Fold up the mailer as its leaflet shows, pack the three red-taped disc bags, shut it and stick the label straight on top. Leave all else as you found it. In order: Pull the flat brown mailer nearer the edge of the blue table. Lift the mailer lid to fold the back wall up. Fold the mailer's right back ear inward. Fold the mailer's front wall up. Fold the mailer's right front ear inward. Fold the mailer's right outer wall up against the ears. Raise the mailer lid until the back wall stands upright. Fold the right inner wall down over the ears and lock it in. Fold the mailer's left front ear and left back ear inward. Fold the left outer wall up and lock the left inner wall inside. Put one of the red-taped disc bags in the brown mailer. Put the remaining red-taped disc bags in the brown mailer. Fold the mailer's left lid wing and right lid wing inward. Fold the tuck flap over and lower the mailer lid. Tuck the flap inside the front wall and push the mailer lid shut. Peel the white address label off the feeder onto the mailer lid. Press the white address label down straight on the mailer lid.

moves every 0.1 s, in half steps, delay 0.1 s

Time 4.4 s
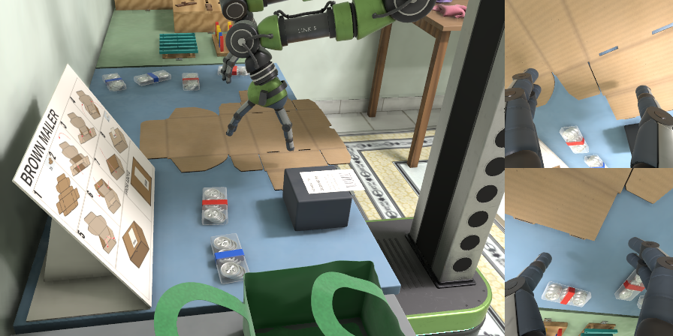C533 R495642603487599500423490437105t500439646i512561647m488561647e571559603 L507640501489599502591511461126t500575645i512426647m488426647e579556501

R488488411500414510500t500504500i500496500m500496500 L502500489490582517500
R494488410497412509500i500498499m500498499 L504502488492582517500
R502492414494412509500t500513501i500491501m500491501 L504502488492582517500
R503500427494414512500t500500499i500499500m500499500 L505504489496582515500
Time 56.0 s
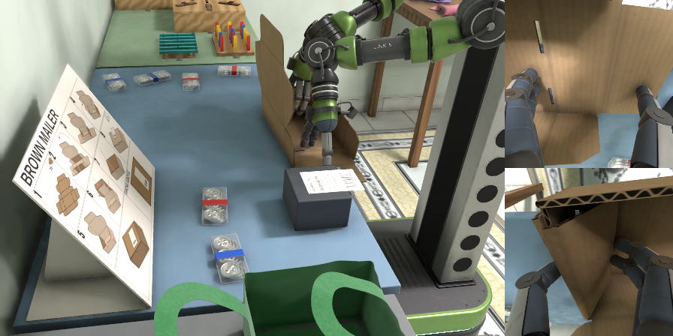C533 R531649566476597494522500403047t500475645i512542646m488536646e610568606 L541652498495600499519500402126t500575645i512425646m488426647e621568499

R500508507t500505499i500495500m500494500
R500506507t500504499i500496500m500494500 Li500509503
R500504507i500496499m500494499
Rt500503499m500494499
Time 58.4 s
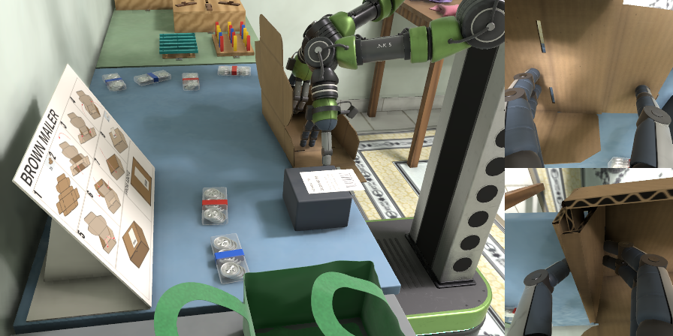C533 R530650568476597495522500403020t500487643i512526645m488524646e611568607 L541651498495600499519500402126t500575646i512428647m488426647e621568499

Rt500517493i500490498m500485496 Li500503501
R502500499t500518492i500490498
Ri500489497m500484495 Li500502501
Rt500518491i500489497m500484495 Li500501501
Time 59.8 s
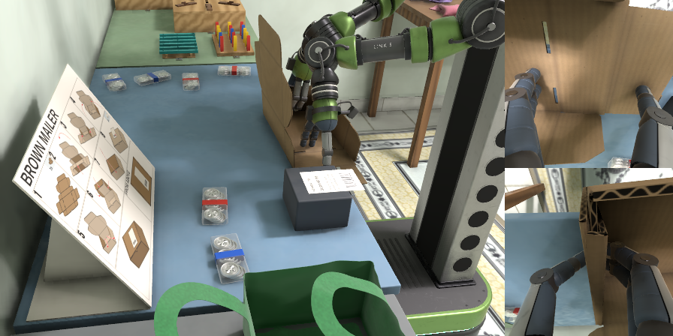C533 R530650568477597495522500403003t500495642i512516644m488516645e611568607 L541651498495600500519501402126t500575646i512427647m488426647e621568499

R509500499500506500500 L496502501500506500500t500499500
R512502499500508500500t500522486i500484493m500480491 L493500500500508500500
R513502501500508500500 L490500500500508500500
R513502501500510500500 L490500500500510500500i500499500m500499499
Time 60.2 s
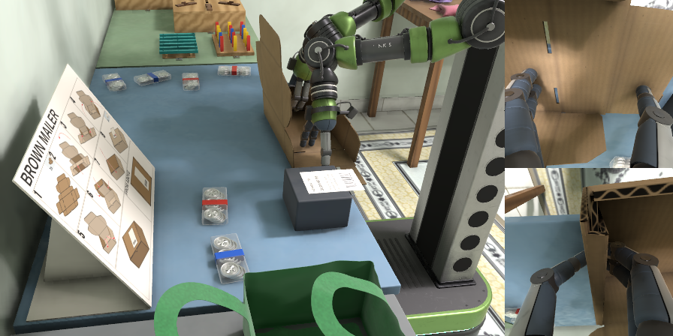C533 R532650568476597495519500402003t500496642i512516644m488516645e611568607 L540651498495600499516500401126t500575646i512424646m488427647e621568499

R511500502 L493498500500508500500i500501501
R508500502 Li500502501m500499500
hold
R503502501500502500500
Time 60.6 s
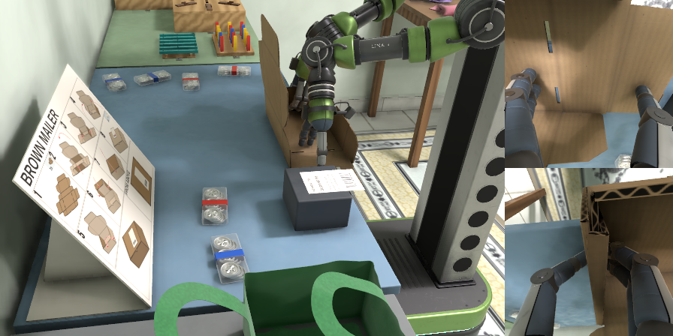C533 R533650568476597496516500401003t500496642i512516644m488516645e612568607 L539651498495600500512500401126t500575646i512425646m488425646e620568499

R503502501t500521488m500480492 Lm500501500
Rt500516492i500489495m500485494 Lt500501500
Rt500513493i500491496m500487495
Rt500506497i500496498m500494498
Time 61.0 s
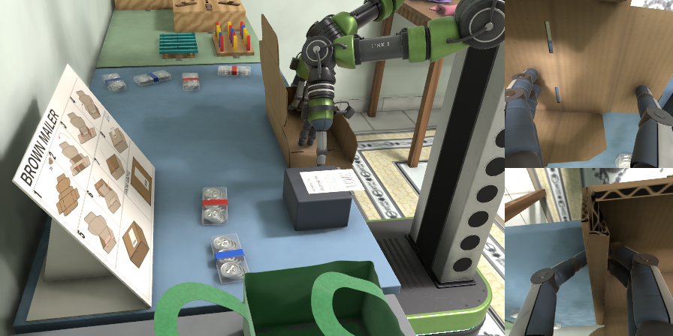C533 R533650568476597496515500401003t500496642i512517644m488516646e611568607 L539651498495600500512500401126t500575646i512426646m488426647e621568499

R503500501t500500499i500499500m500499500
R503498498t500498500i500501500m500501500
R503496493t500497500i500502500m500502500
R503478491t500497500i500504500m500504500
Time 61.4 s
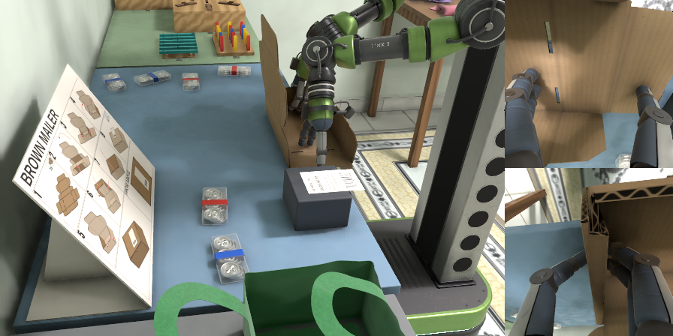C533 R533649568476597496515500401007t500493643i512518645m488518646e611568607 L539651498495600500512500401126t500576646i512426646m488426646e621568499

R502456489t500486501i500508501m500507500
R502436492501500497500t500485502
R501426497501500494500t500487502i500504501m500502500
R497426502503500483500i500499501
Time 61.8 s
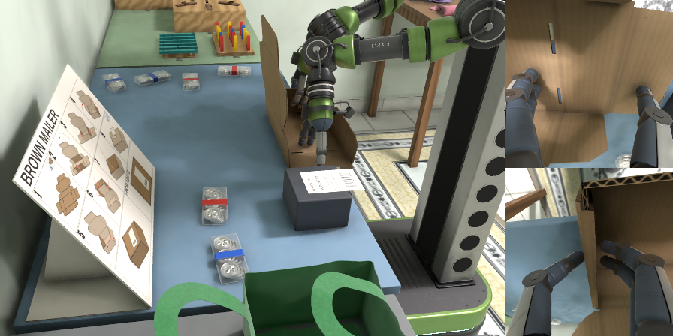C533 R533642567477597496515500401027t500481644i512525646m488524646e612568608 L539651498495600500512500401126t500576646i512426646m488426646e621568499

R491434508505500475500t500497501i500497501
R488448518505500472500
R489466527504500478500
R493482525503500486500
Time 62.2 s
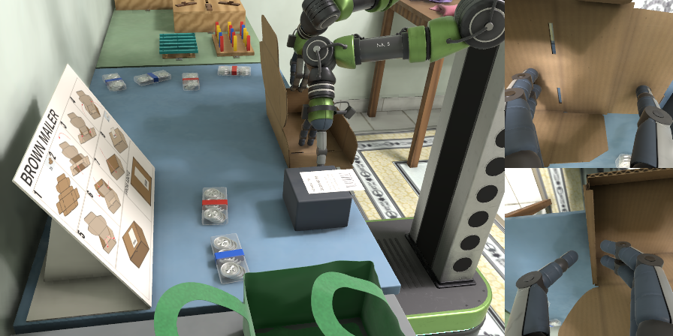C533 R532631568490599498515500401030t500476645i512523647m488523646e609568605 L539651498495600500512500401126t500576646i512426646m488426646e621568499

R497492517502500492500
R500498507m500500501
hold
hold
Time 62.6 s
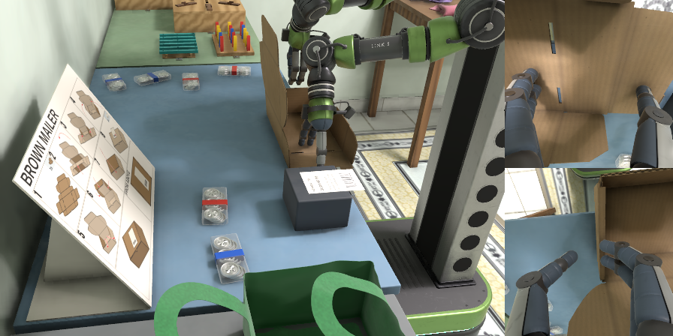C533 R531629571495600499515500401030t500476645i512523647m488523647e608568605 L539651498495600500512500401126t500576646i512426646m488426646e621568499

hold
hold
hold
R504500499
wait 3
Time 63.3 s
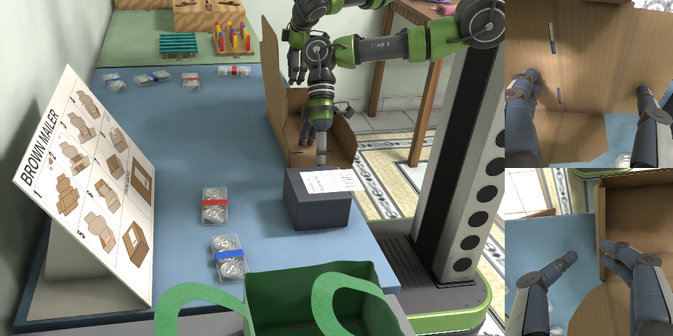C533 R532629571495600499515500401030t500476645i512523647m488523647e608568605 L539651498495600500512500401126t500576646i512426646m488426646e621568499

R502512503
R502520503500502500500
R502524503
R503522501
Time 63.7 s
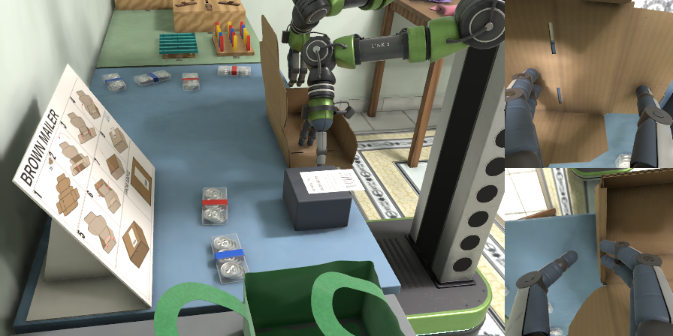C533 R532632571495600499515500401030t500476645i512522647m488523647e608568605 L539651498495600500512500401126t500576646i512426646m488426646e621568499

R503520501i500501500
R503524501
hold
Ri500504502
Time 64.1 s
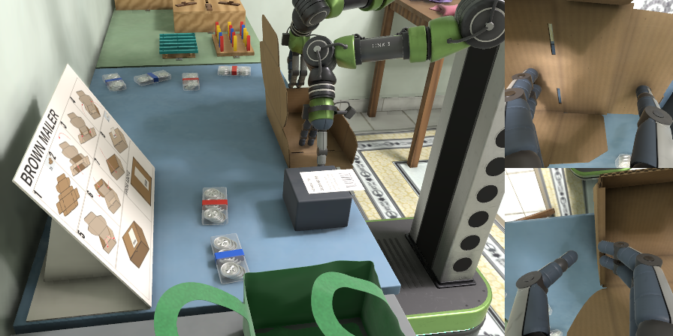C533 R532632571495600498515499401027t500476645i512520645m488521646e608568604 L539651498495600500512500401126t500576646i512426646m488426646e620568499

Ri500505503
Ri500506504m500503502
Ri500507504m500504502
hold
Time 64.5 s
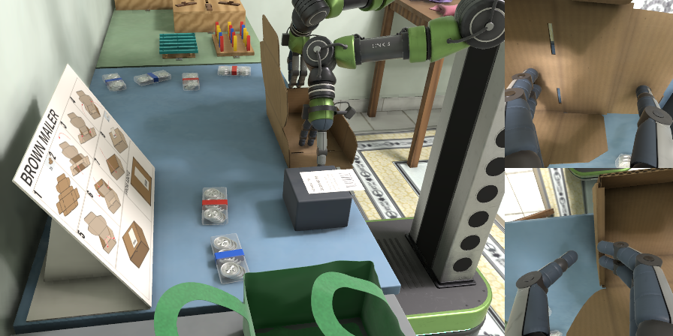C533 R532633571495600498515498401027t500476645i512520644m488521645e607568604 L539651498495600500512500401126t500576646i512426646m488426646e620568499

Ri500508504m500505502
Ri500509505m500505503
R503510505 L502494499
R503490505i500510505m500506503 L504480495498498501500
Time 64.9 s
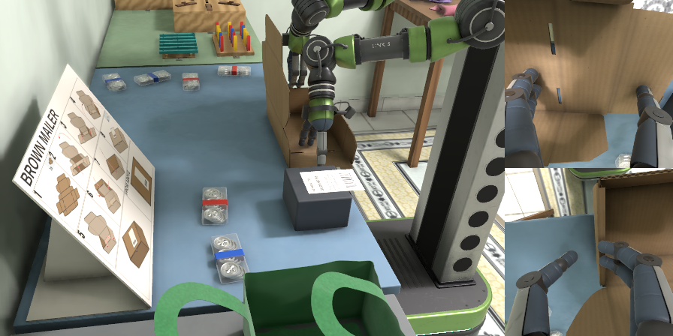C533 R532632571495600498515498401028t500476645i512521645m488522646e607568604 L539651498495600500512500401126t500576646i512426646m488426646e620568499

R501478487496500501500 L506468491497496499500
R498476458480500499500i500509503 L509460489497496499500
R495476429466500497500i500502500m500498499 L517458486502482499500
R494482414457500493500i500496498 L529460485508460497500
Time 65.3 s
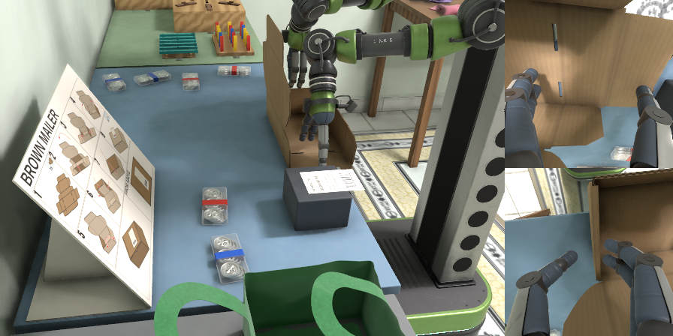C533 R531629565496599489515490402035t500476645i512530649m488526648e607568604 L540645496495600499515499401126t500576646i512426646m488426646e623568499

R496492406459500494500i500494497m500497498 L536464485514438495500
R501508400469500497500i500495498m500498499 L540474487519426496500
R506530403482500498500 L541484489525424497500
R510552416 L542494491529424500500
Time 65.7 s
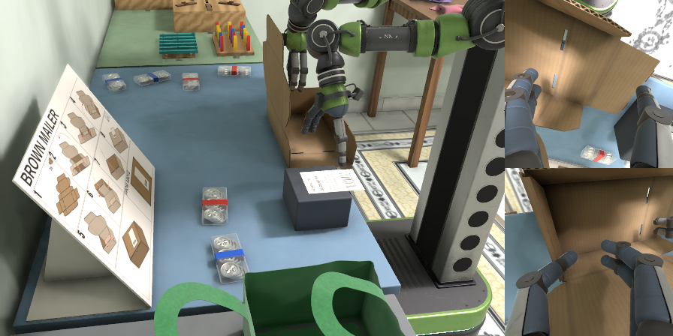C533 R531629549499596471514471405030t500476645i512524647m488523647e603568601 L546639494496600507551508414126t500576646i512426646m488426646e625568498

R510578440 L542502491531424503500
R509600467 L540508492532424505500
R505598487 L537512494531422506500
R503574498 L534514496529422504500
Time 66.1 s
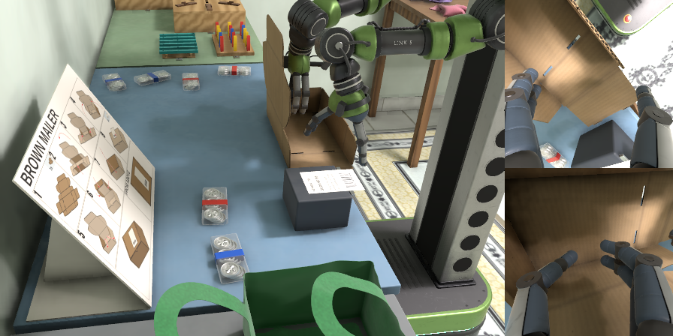C533 R532644541499595470514470406030t500476645i512523647m488523647e599567597 L552640493487597522582523448126t500576646i512426646m488426646e631568499

R502546499 L528514498528422502500
R503530498 L522514497528424502500
R503522498 L516512499529424500500
L513510498529424500500
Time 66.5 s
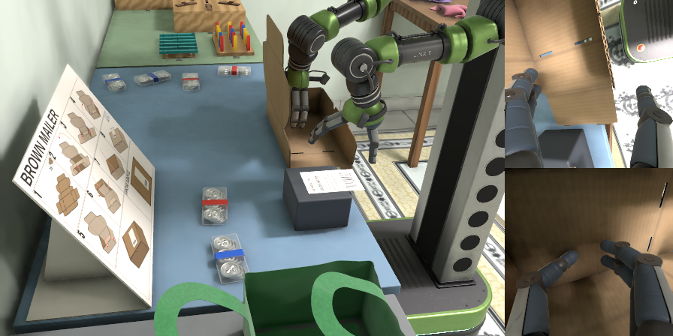C533 R532649541499595469514470406029t500477645i512523647m488523647e598567595 L555642493476593528595529487126t500576646i512426646m488426646e635568500

L509508499529422497500
L504508499530422494500
R503512498497500499500t500497502 L502506499532424493500
L502504499533426495500
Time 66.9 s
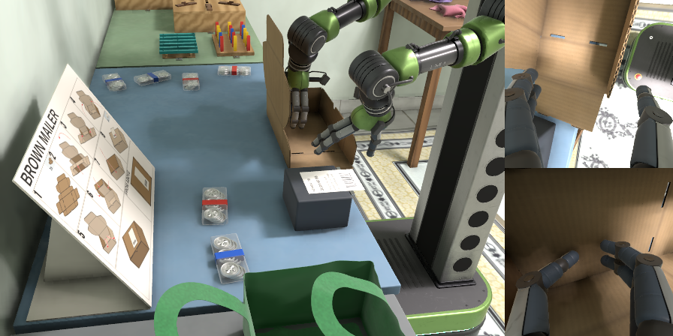C533 R532650541499595470514470405028t500478644i512523647m488523647e598566595 L556643493463588530589523540126t500576646i512426646m488426646e638567503

L487504499528440495500
Rt500496503 L463506499518464495500
L439506496509486496500
Rt500495503 L426508495503500498500
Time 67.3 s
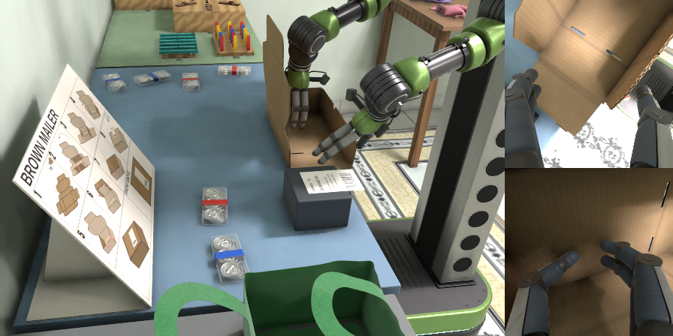C533 R532649541499595470514470406028t500478645i512523647m488523647e598566595 L551643492458586530575514564126t500576646i512426646m488426646e635568503

L422508496503506498500
Rt500494502 L420508497t500499500
Rt500494502 L432506496502506499500t500497501
L456504499t500495502
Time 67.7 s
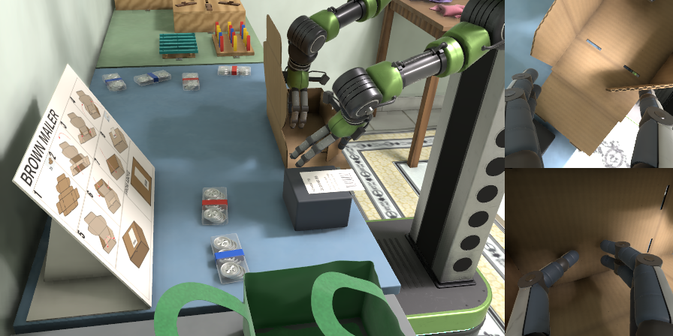C533 R531649540498595470514470406028t500478645i512523647m488523647e597566595 L540644492460586533577512562126t500579644i512426646m488426646e626568498

Rt500493502 Lt500495502
hold
Lt500497501
Rt500492502
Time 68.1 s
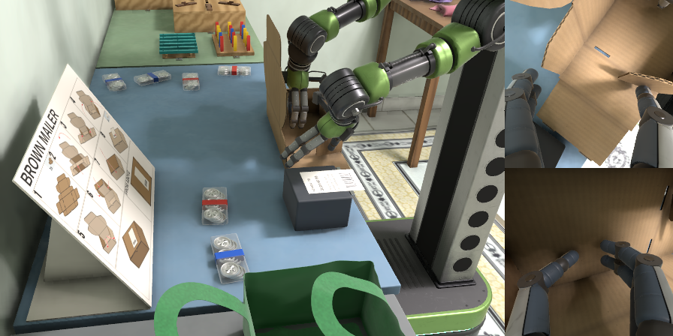C533 R531649540498595470514470406029t500477645i512523647m488523647e597566595 L536645492461586533578512561126t500574646i512426646m488426646e620568495

Lt500495500i500505500m500505500
L497504502501506502500t500488499i500513500m500512500
Rt500492503 L495504506504512502500i500512500m500512500
L495504513507514503500t500489500i500511500m500511500
Rt500491503 L498504518507514503500t500488500i500507500m500511500
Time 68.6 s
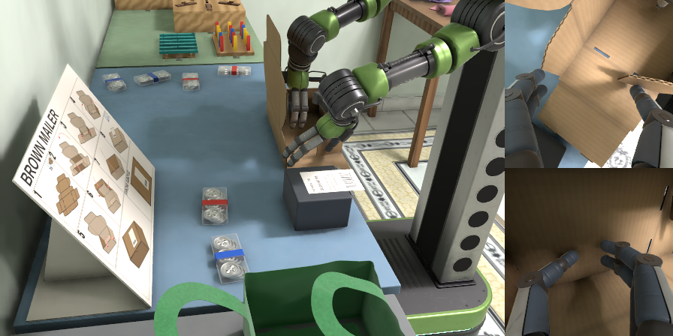C533 R531649540498595470514470406029t500477645i512523647m488523647e597566595 L536645492461585536581512558109t500563645i512437646m488438647e618568495

L503504525507514503500t500488501i500500501m500511500
L505504525506514501500t500488501i500509502m500507501
Rt500491502 L507504524506512501500t500478500i500519502m500514501
L505504525507514503500t500465495i500535499m500528499
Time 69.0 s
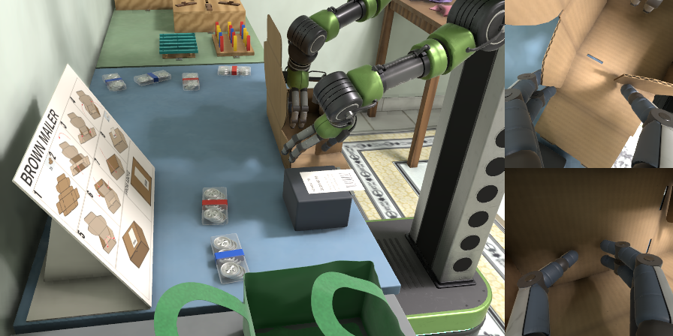C533 R531649540498595470514470406030t500476646i512523647m488523647e597566595 L536645495464583542585511552090t500550646i512440647m488446647e617568494

Rt500492502 L506506530507514503500t500470494
L507506532508516502500t500476492i500531494m500525495
L506504527507514500500t500486496i500522495m500519496
L507504524507514500500t500496500i500513497m500511498
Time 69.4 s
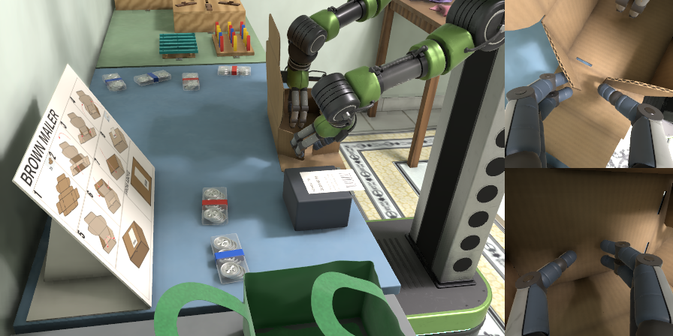C533 R531649540498595470514470406031t500475646i512523647m488523647e597566595 L537646500466581547588510546024t500515640i512473645m488477644e616568494

Rt500493502 L508504522507514503500t500503504i500505501m500503502
L508504522507514503500t500510505i500497502m500495503
Rt500494502 L508504522507512503500t500522506i500480504m500479504
L506502523507512500500t500532504i500473502m500471502
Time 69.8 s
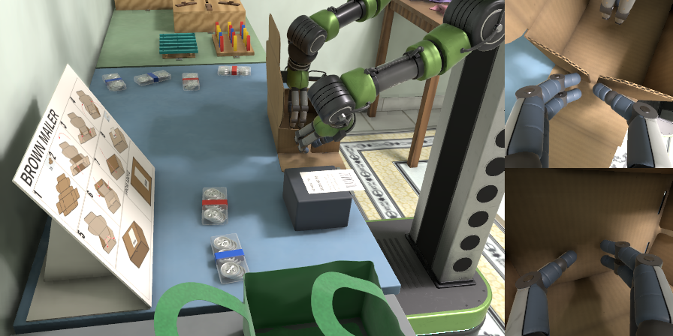C533 R531649540498595470514470405031t500475646i512523647m488523647e597566595 L538646504469579553591509539020t500517643i512479645m488481645e615568494

L503502522507512500500
L503502522507514500500
Rt500495502 L502504528504512499500t500508499i500494499m500493499
L498504533503512498500t500505499
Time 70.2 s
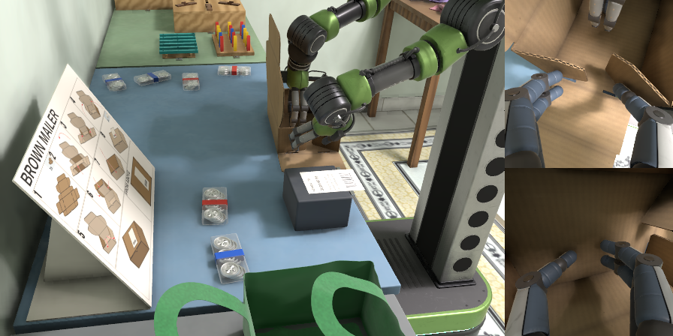C533 R531649540498595470514470405031t500475646i512523647m488523647e597566595 L539646507473577558594508533072t500544646i512455647m488455647e613567494

L494504538501510497500i500498500
L494502541501510497500t500503500i500499500
Rt500495502 L495504542501508497500m500499500
L495504542501508497500
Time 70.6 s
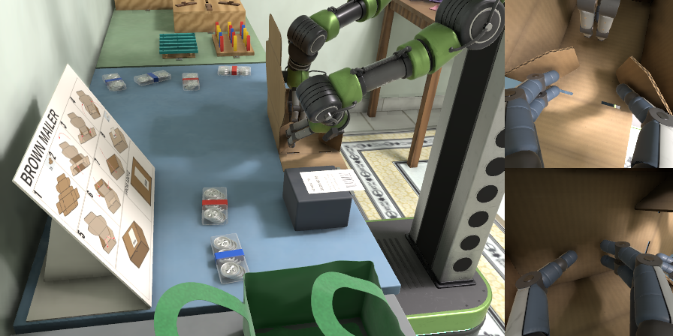C533 R531649540498595470514471405031t500475645i512523647m488523647e598566595 L538646513478576561596506527078t500547646i512453646m488452647e610567494

L495504542t500502500
Rt500495502 L497502538500504500500
L499502527
Rt500495502 Li500498500
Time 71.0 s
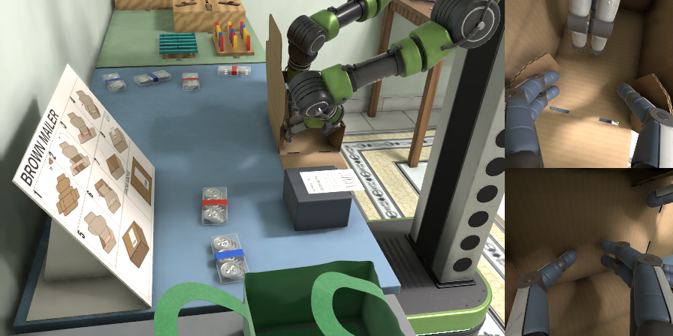C533 R531649541499595470514471405030t500476645i512523647m488523647e598566595 L537646520481576562597505524080t500549646i512453646m488452647e608567495

hold
hold
Li500499500
hold
hold
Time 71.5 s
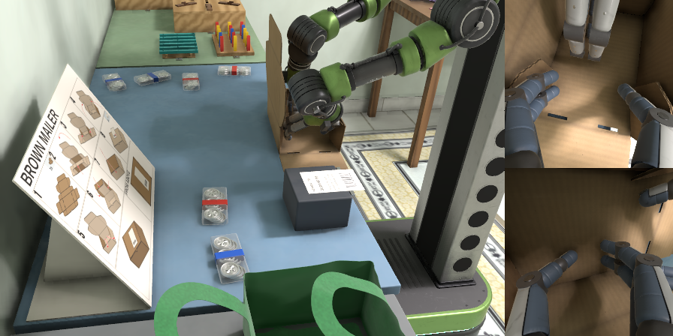C533 R531649541499595470514471405030t500476645i512523647m488523647e598566595 L537646521481576562597505523080t500549646i512452647m488452647e608567495

hold
hold
L500502500
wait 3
Lt500501500m500499500
L500502500t500503500i500497500m500497500
Lt500505500i500495500m500495500
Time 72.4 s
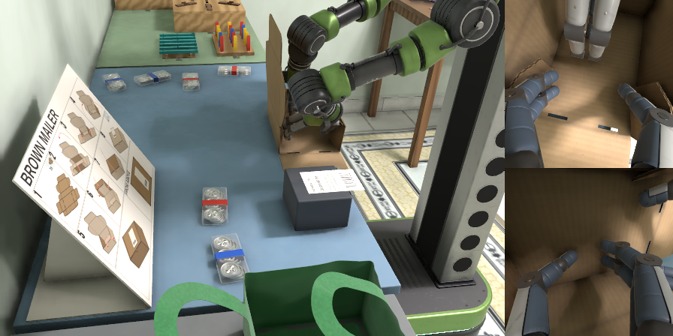C533 R531649541499595470514470405030t500476645i512523647m488523647e598566595 L537646521481576562597505523082t500550646i512452647m488451647e608567495

Lt500505500i500494500m500495500
Lt500504500i500494500
Lt500503499i500495500
L503502486t500503499i500495499
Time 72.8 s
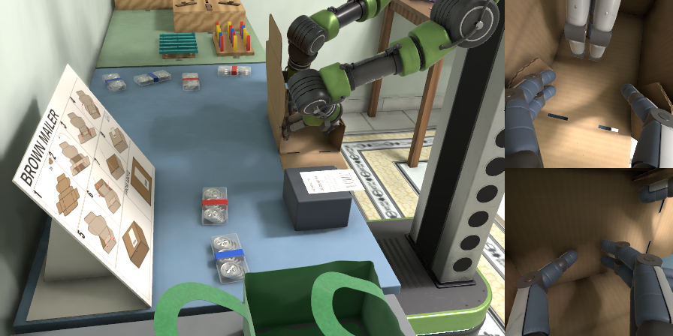C533 R531649541499595470514470405030t500476645i512523647m488523647e598566595 L537647521481576562597505523090t500554646i512448647m488447647e608567495

L504500463499496503500
L508500441498490504500
L515498429498484508500
L517496425497482509500
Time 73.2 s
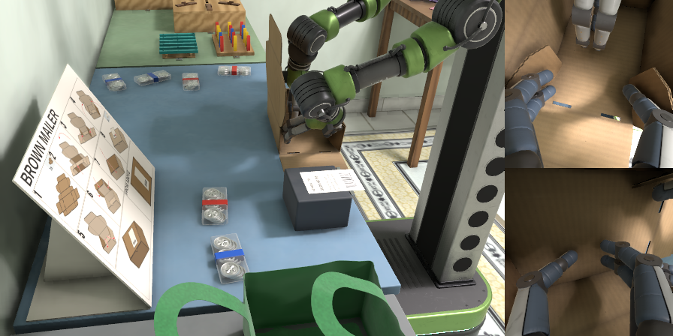C533 R531649541499595470514470405030t500476645i512523647m488523647e598566595 L537646513477576560596508528094t500556645i512445646m488446647e611567494

L517494425496482512500i500499500
L515492427496484512500
L515492427496488512500t500499500i500502501
L532482422495500521500
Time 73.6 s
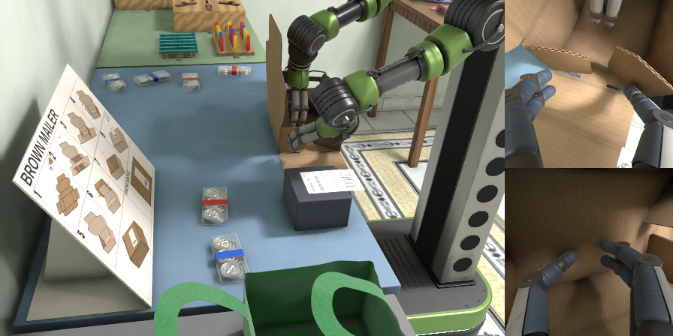C533 R531649541499595470514470405030t500476645i512523647m488523647e598566595 L540645500466575556592515536094t500556645i512444646m488446647e617568494

L560470418490518538500i500502500
L591472421486538553500i500501500
L614488429480552560500
L625516441476562560500
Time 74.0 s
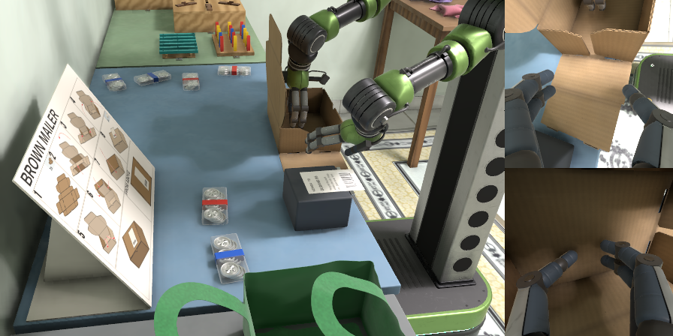C533 R531649541499595470514471405030t500476645i512523647m488523647e598566595 L552640487456568558589541520092t500556645i512446647m488446647e628568499

L626544450473566560500
L621570453473568560500
L610592451474570557500
L589610446474570557500
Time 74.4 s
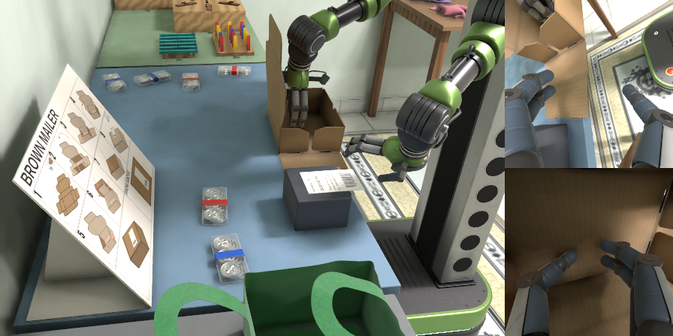C533 R531649541498595470514470405030t500476645i512523647m488523647e597566595 L571649479456561566570569482092t500556645i512446647m488446647e633568507

L564622441471570556500
L522622436468566556500
L472614434463562552500
L448588446468548542500
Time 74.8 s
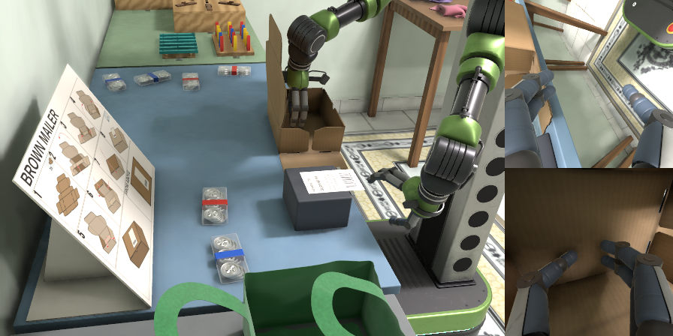C533 R531649541498595470514470405030t500476645i512523647m488523647e597566595 L577668469463559572530581450092t500556645i512446647m488446647e625568497

L458552468477528523500
hold
hold
L500502500498500501500
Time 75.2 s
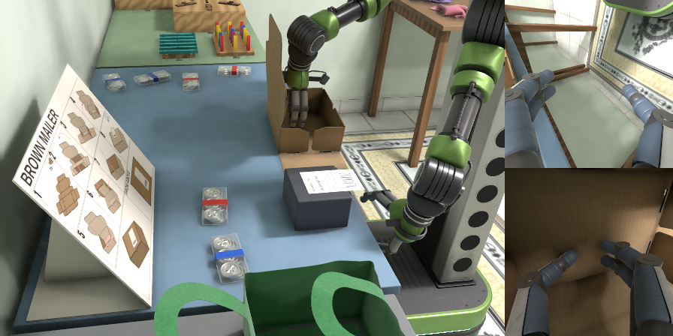C533 R531649541499595470514471405030t500476645i512523647m488523647e597566595 L572675465466562571515578439092t500556645i512446647m488446647e621568490

hold
hold
L486502500501500494500t500495500i500504500m500504500
L470500502502500489500t500494500i500505500m500505500
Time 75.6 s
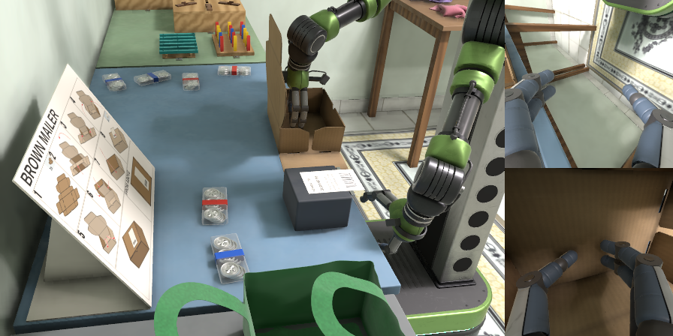C533 R531649541499595470514471405030t500476645i512523647m488523647e597566595 L572675465466562571515578439092t500555645i512446647m488446647e621568490

L458496502504502485500t500494500i500505500m500505500
L457496501506502484500t500498500i500501500m500501500
L468498500t500491500i500507500m500507500
L483496500t500498500i500503500m500502500
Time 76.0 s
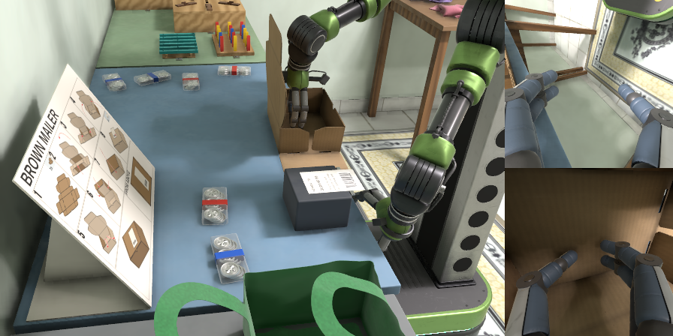C533 R531649541499595470514471405030t500476645i512523647m488523647e597566595 L565674465472563573522578441080t500549645i512451647m488451647e616567485

L496480501t500491500i500507500m500507500
L501460497500498500500t500503500i500499500m500499500
L502444499
L503438501502496499500
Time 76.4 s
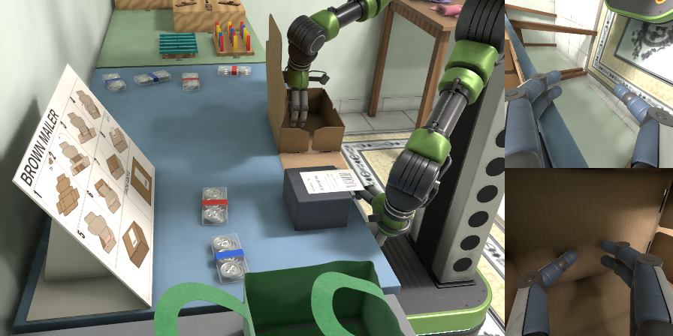C533 R531649541499595470514471405030t500476645i512523647m488523647e597566595 L564668465472563572523578441075t500546645i512454647m488455647e619568489

L498430504502494499500
L496426508
L490420517502494499500m500498500
L485418525502492499500
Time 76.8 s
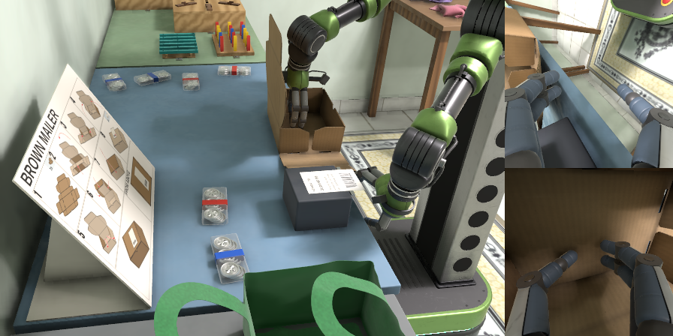C533 R531649541499595470514471405030t500476645i512523647m488523647e597566595 L563656466470563572525578442078t500548645i512453647m488454647e624568496

L485420535501492497500
L485422542499492496500
L482426549495494496500m500497500
L479428554491494497500
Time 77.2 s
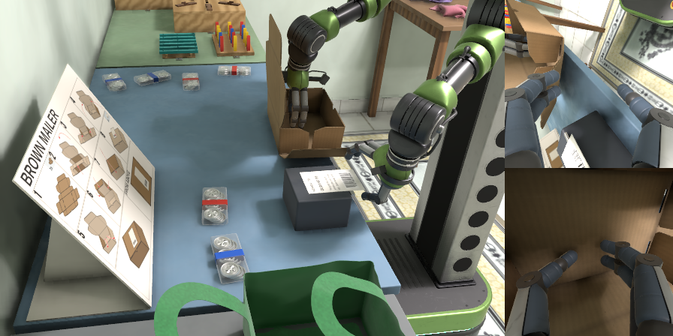C533 R531649540498595470514470405030t500476645i512523647m488523647e597566595 L561643472469565569529576442078t500548645i512454647m488453647e631568503

L472434558483498500500
L467438561478502503500m500501500
L463444567475506505500i500497500m500501500
L463450569470510506500
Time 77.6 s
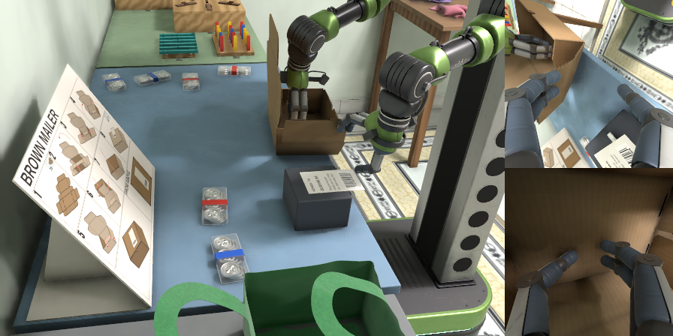C533 R531649540498595470514470406030t500476645i512523647m488523647e597566595 L556632482468572561529569434078t500548645i512455647m488452647e639567507

L461458570466514507500i500497500
L459466572462516509500
L458472573462518509500i500497500
Rt500494503 L458480573462520509500i500497500
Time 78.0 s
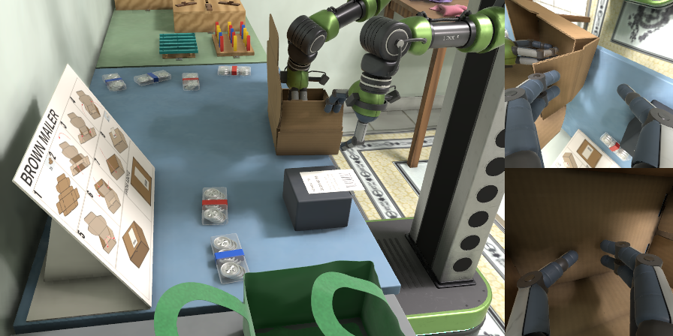C533 R531649540498595470514470406030t500477645i512523647m488523647e597566595 L549625493470583548520554418078t500548645i512454647m488452647e646566503

L464488564463518506500
L470498555462514504500
L477506547466510504500i500497500
Rt500493502 L480514545470508502500
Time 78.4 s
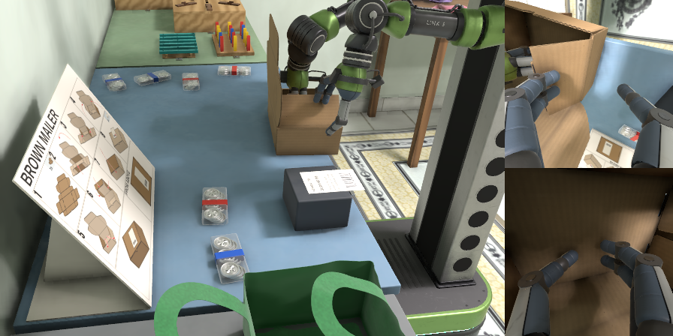C533 R531649540498595470514470406029t500477646i512523647m488523647e597566595 L544624501472590533511537408078t500548645i512454647m488452647e645566498

L484522540478504500500
L486530536486502500500
Rt500493501 L492536530i500496500
L493540525496500501500
